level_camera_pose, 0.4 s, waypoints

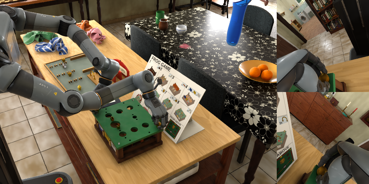R 91 853 947, -1 100 0, 56 1 -83, 18, tips 15 28 123, 25 62 124, 6 63 124, -14 43 56. L -209 853 1057, 0 100 0, 56 1 83, 17, tips 16 -31 123, 25 -64 124, 6 -63 124, -14 -43 56. Base. Camera 983, 0 58 82, 100 1 0
R523713487499600500556501417018t500500500i500500500m500500500r500500500 L448713514500600500556501583017t500500500i500500500m500500500r500500500 B500500500

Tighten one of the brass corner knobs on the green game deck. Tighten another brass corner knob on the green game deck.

R522713487499600500555501417003t503514497i500496499m500494498 L447713514500600500556500583002t503484495i499508498m500508497r500501501
